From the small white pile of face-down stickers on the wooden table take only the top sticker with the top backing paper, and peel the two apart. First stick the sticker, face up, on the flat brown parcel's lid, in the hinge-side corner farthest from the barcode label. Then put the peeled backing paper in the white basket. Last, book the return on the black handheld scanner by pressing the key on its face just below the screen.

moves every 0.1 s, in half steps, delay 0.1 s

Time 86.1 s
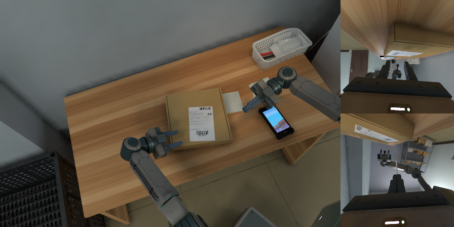C563 R545749374420509441559526424000e648732339 L479766354577552538464487592038e491724261

L425490442526530537500
L425490442526530537505
L425490442524530539500
L425490442524530539503
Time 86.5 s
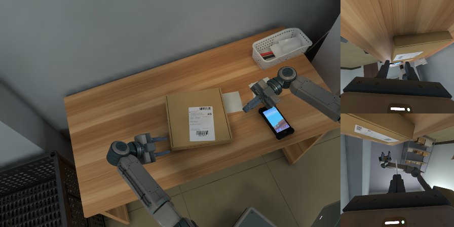C563 R545749375420509441559526424000e648732339 L467764346571562534483469593043e486725258

L427490444524530539500
L425490445524530536503
L425488445524530536500
L423488445524530536503
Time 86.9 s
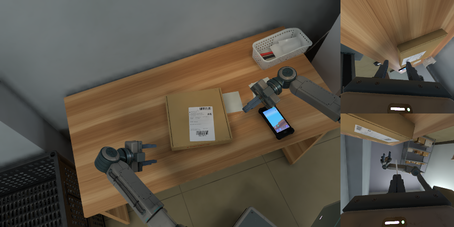C563 R545749374420509441559526424000e648732339 L456763337563571532506455589049e483726253

L424488444526530537500
L424488444526530537500
L425488445524530539500
L424488447524530539505
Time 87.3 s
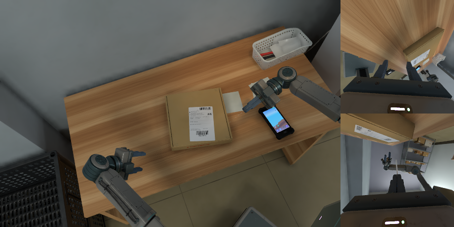C563 R545749375420509441559526424000e648732339 L443762329553578533529447580052e479728248

L424488447524530539500
L424488447526530537500
L429488451523528534500
L437488456521524530503
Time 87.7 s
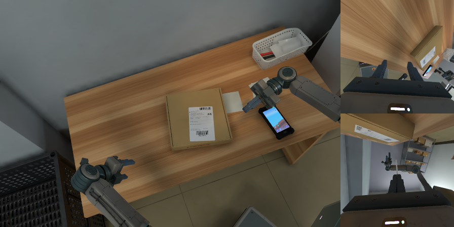C563 R545749375420509441559526424000e648732339 L431760321542583536552445566057e475729242

L450490465517518523500
L466492475512514516500
L481496485
hold
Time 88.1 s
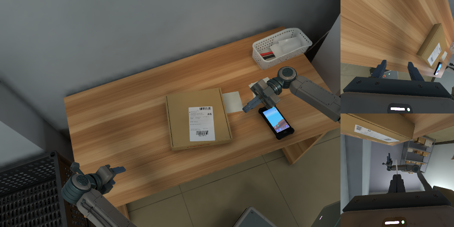C563 R545749374420509441559526424000e648732339 L423759316535585540567448553060e471730236

hold
hold
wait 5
R493498499508498500500
R486498501520494499500
